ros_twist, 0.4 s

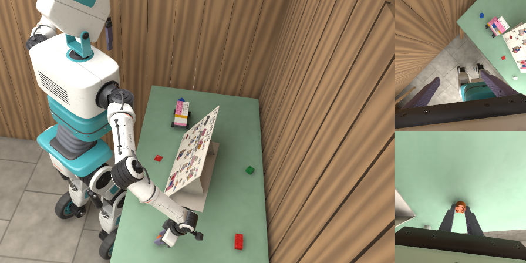R -78 -573 762, -10 40 -91, -97 -23 0, 30. L 272 137 1195, 0 0 -100, 0 -100 0, 128. Base. Camera -621 -1004 2182, 58 36 -74, 62 -78 11

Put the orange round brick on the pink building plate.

right_twist: {linear: {x: 0.012, y: 0.015, z: 0.110}, angular: {x: 0.00, y: 0.00, z: 0.13}}
right_gripper: {position: 0.000}
left_twist: {linear: {x: 0.000, y: 0.000, z: 0.000}, angular: {x: 0.00, y: 0.00, z: 0.00}}
left_gripper: {position: 0.128}
cmd_vel: {linear: {x: 0.000, y: 0.000}, angular: {z: 0.000}}
